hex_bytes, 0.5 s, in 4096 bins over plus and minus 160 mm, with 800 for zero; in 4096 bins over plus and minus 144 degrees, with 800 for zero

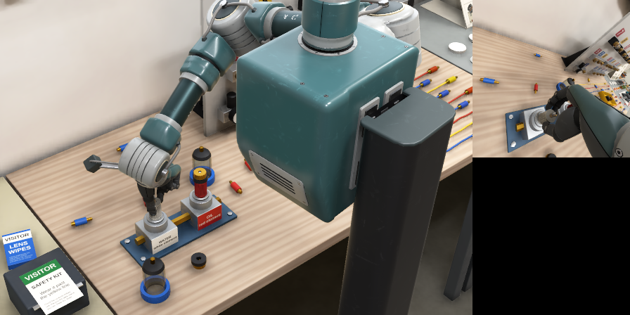R -162 1023 1111, 1 100 0, 9 0 100, 22, tips 14 27 124, 24 64 124, 6 64 125, -10 43 56, -22 42 51. Base. Camera 1136, 0 63 78, 100 -1 0

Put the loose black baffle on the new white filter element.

7F97F674A80080080074880A72D8018018E880C7FF8F680B8027EE8367FB7F1836800800800
